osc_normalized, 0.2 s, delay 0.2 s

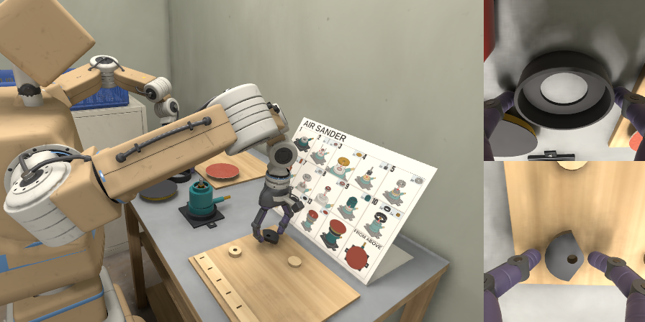R 486 -245 31, -1 0 -100, -100 2 1, 47, tips 0 -32 146, 0 32 147. L 428 219 18, 0 -34 -94, 100 -1 0, 96, tips 0 56 146, 0 -57 147. Base. Camera 39 -721 524, 53 74 -41, 83 -56 5

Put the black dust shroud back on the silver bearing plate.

[0.000, 0.000, 0.000, 0.000, 0.000, 0.000, 0.25, 0.000, 0.000, 0.000, 0.000, 0.000, 0.000, 0.000, 0.000, 0.000, 0.000, 0.000, 0.000, -0.17, 0.000, -0.074, -0.001, 0.000, 0.130, -0.001, 0.000, 0.000, 0.000]
